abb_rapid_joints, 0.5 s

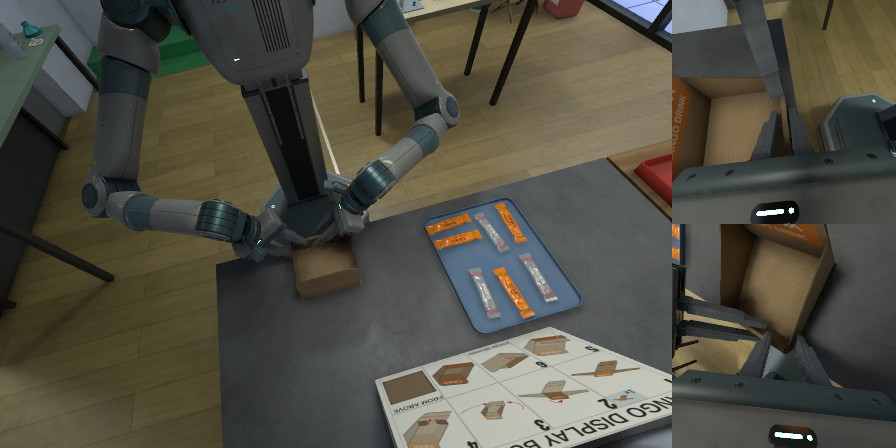R joints 45 33 -60 106 -108 81 46, 518 -60 46, -10 43 -90, 21 -87 -44, 43. L joints 32 29 -50 107 -111 73 -37, 504 3 33, -3 -64 -77, -100 1 3, 19. Torso joints 755. Base. Camera 929 30 763, -53 4 -85, 25 96 -11
T_ROB_R: MoveAbsJ [45.1,32.6,-60.0,105.7,-107.6,81.3,46.5], vmax, fine, tool0;
T_ROB_R: g_MoveTo 42.6;
T_ROB_L: MoveAbsJ [32.5,28.8,-50.2,106.5,-110.9,72.5,-37.3], vmax, fine, tool0;
T_ROB_L: g_MoveTo 18.6;
Set_torso [754.7];
Set_base [0.0,0.0,0.0];

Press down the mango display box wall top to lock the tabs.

T_ROB_R: MoveAbsJ [45.2,32.2,-60.6,106.0,-108.6,81.9,47.3], vmax, fine, tool0;
T_ROB_R: g_MoveTo 41.9;
T_ROB_L: MoveAbsJ [30.9,37.2,-44.7,119.2,-119.4,75.2,-16.1], vmax, fine, tool0;
